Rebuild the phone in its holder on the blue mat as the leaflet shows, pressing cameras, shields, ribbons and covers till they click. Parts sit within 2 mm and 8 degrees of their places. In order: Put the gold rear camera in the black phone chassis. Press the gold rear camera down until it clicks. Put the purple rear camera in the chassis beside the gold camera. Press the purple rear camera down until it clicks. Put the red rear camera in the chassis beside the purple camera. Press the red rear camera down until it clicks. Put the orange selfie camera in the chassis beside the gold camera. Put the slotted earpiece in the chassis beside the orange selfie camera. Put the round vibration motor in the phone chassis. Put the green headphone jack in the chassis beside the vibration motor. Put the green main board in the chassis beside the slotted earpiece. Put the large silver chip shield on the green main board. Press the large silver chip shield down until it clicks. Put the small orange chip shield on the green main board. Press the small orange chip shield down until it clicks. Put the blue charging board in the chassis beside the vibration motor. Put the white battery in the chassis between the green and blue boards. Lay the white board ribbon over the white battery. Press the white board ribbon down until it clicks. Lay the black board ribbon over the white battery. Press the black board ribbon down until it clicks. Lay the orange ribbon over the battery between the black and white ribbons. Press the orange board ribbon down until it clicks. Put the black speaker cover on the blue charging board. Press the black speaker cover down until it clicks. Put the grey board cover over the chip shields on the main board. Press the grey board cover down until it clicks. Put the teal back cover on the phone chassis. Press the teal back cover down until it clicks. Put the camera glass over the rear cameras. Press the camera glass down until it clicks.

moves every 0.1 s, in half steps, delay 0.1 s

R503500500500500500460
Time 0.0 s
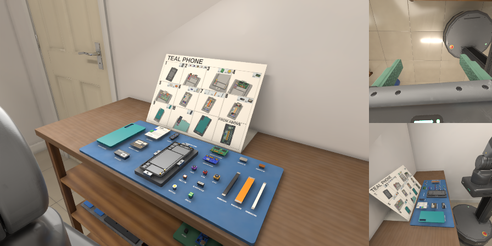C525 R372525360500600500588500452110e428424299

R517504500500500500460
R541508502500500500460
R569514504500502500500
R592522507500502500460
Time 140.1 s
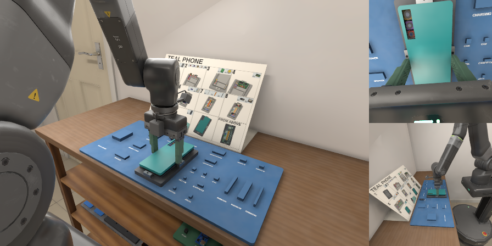C525 R487586376500600500583500444076e464443346

R500502497501502501505
hold
hold
hold
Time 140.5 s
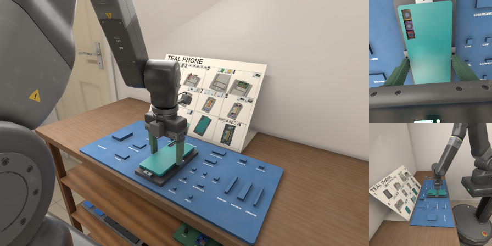C525 R487587376499600500582501443081e465444346

hold
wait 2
R499490499
R500482500501500499460
R506486506501500499460
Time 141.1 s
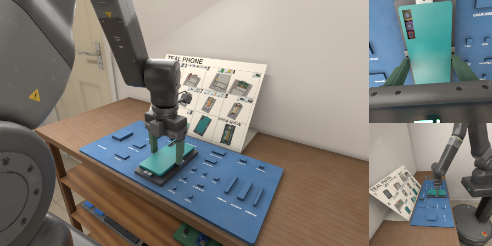C525 R487586376500600500582501443081e465443346

R510496510500500500460
R507500507
R501498501500500500460
R501498499500500500460
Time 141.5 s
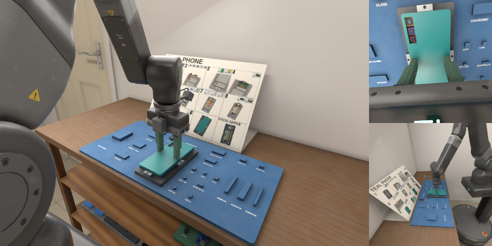C525 R488585378500600500582500443041e465443345

R500498497500500500460
hold
hold
hold
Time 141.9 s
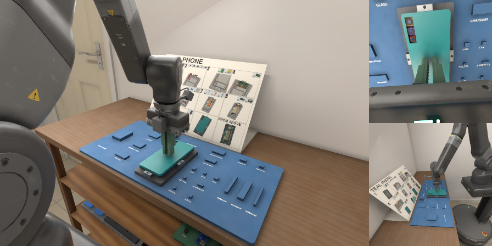C525 R488585378500600500582500443000e465443345

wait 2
R500502500
R500504500
R499512499
R500524497
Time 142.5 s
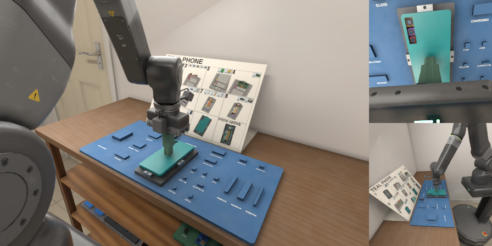C525 R488585378500600500582500443000e465443346

R500526497
hold
hold
R500506497
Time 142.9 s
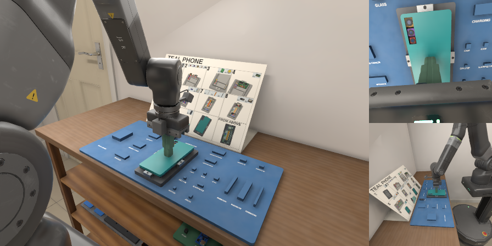C525 R488586378500600501582501443000e465444347

R500490500497502500540
R501486513500518500540
R503488531501538499540
R504496547500560500540
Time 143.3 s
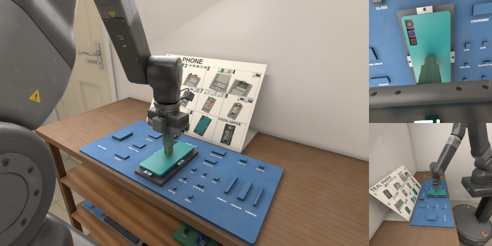C525 R489585380500600500579500438000e465443346

R504498561500576500540
R504498566500580500536
R504500566500582500500
R505502565501582501500
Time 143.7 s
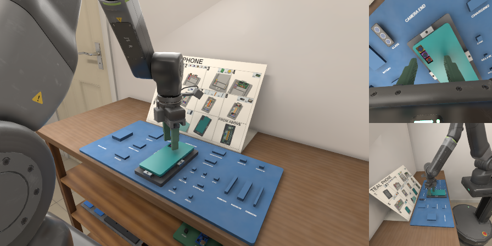C525 R489584392500600500537500407055e465447350

R505500565503582500500
R505500565501582499500
R504502564500578500500
R504516550500562500500
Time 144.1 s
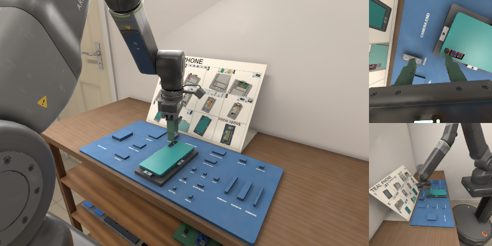C525 R491585407500600500475500403055e465453357

R503526534501544499500
R501518516503522500500
R500504503501506501500
hold
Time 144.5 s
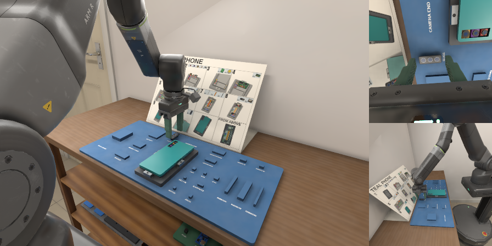C525 R491589416500600500444500417055e465459362

hold
R500506497
R500512497
R499512499
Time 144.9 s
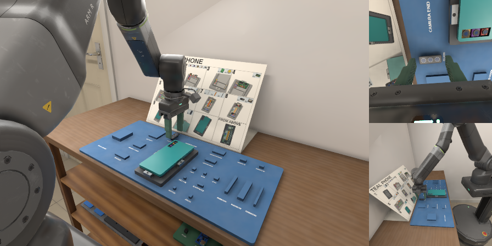C525 R491589416500600500443500418055e466459363

R500508500
hold
hold
R500498497501500499497
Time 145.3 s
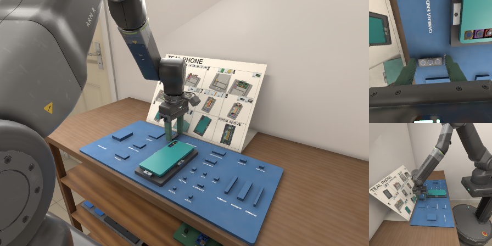C525 R491592416500600500443500418055e466461364

hold
hold
hold
R500498497500500500497
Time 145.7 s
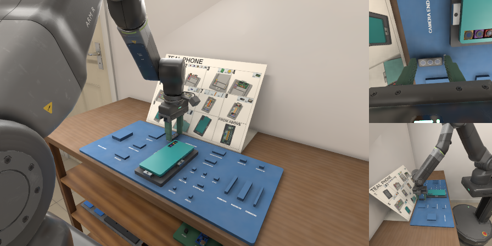C525 R491592416500600500443501418052e466460364

hold
R500498497500500500497
hold
R500498500500500500497
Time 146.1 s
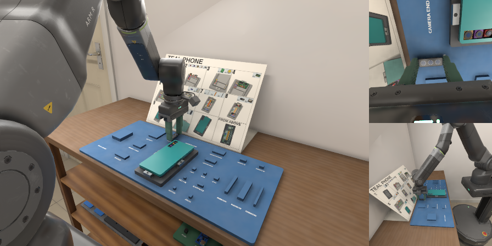C525 R491592416500600500443500418046e466460363

hold
hold
hold
R500488497500500500494
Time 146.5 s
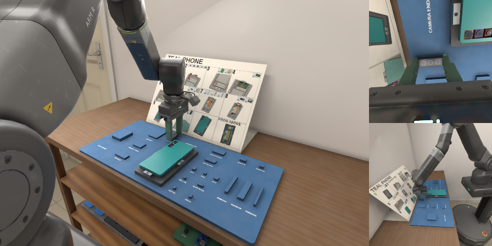C525 R491592416500600500443500418045e466460364

R500478494
R500470475
R500468449
R500478424
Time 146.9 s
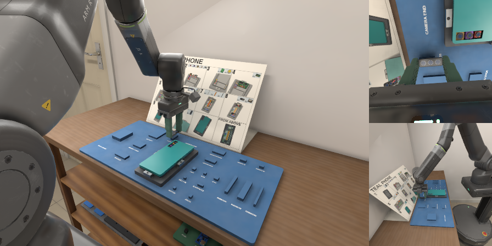C525 R491587412500600500443500418045e465457361

R500492409
R500498424
R500500446
R499500470
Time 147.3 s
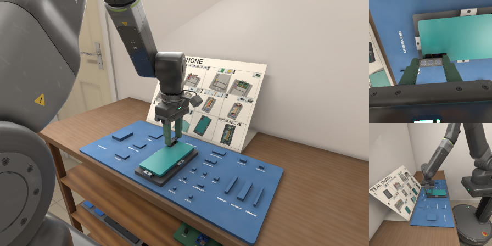C525 R491585396500600500443501418045e466449353

hold
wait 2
R501500499
hold
R501502499
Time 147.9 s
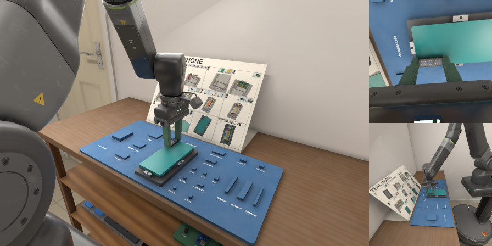C525 R491585394500600500443500418045e466448351

R499504499500500500510
R499502499500500500505
hold
hold
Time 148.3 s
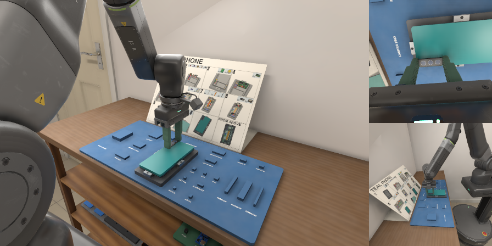C525 R491586394500600500443500418049e466448352

hold
hold
R499492499
R499488499500500500460
R499490499501500501460
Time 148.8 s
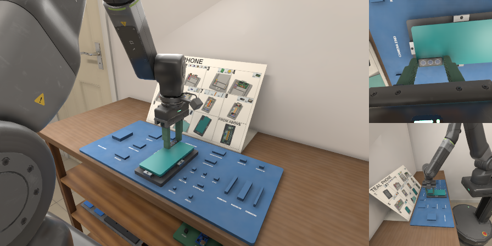C525 R491585394500600500443500418050e466448352

R500496500501500501471
hold
hold
R500498497
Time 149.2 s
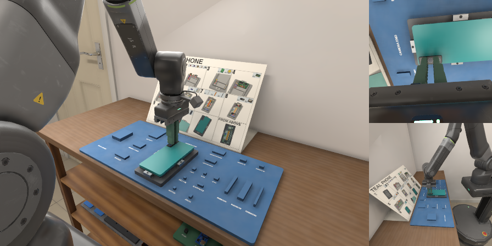C525 R491584394500600500443500418010e466447351

hold
hold
hold
R499502499
R499506499
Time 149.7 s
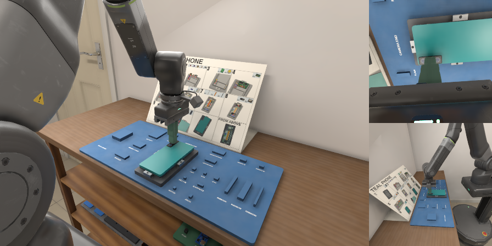C525 R491584394500600500443500418000e466447351

R501514499
R501520499
R500518497
hold
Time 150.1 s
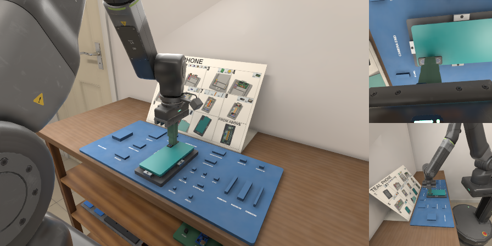C525 R491586394500600501443500418000e466448352

hold
R500502497
R500486497499500499540
R499466496500500500540
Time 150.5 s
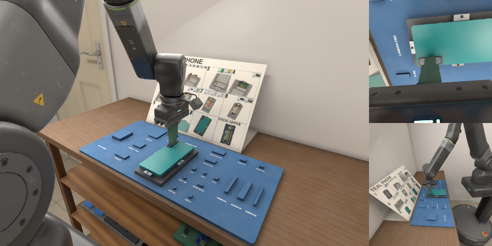C525 R491586394500600500443500418000e466448352

R494448491500500500540
R492436483500500500540
R487430479500500500531
R486436477
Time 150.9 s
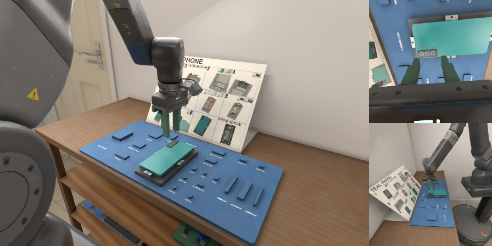C525 R489574392500600500443500418049e464442344

R486446477
R489462483
R493478487
R497490494
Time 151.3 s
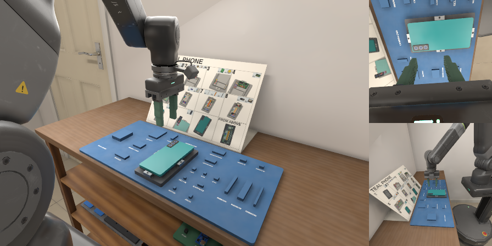C525 R487564388500600500443500418050e461435334

hold
hold
hold
hold
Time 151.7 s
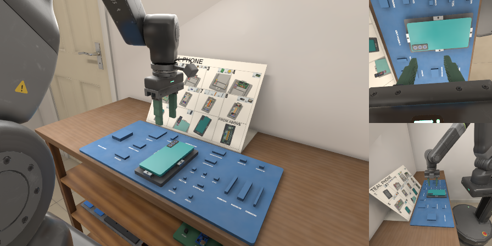C525 R487563388500600500443500418050e461434333

hold
hold
hold
hold
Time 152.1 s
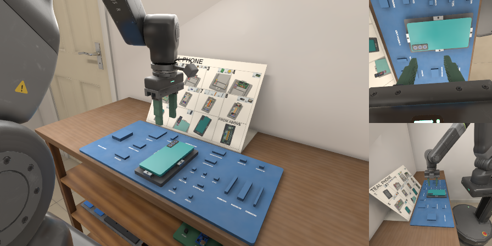C525 R487563388500600500443500418050e461434333

hold
hold
hold
hold
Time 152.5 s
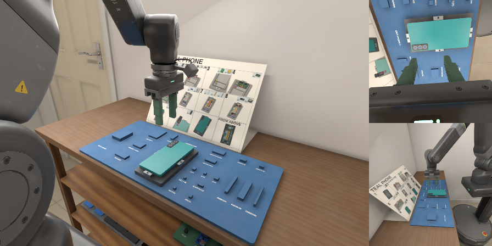C525 R487563388500600500443500418050e461434333

done
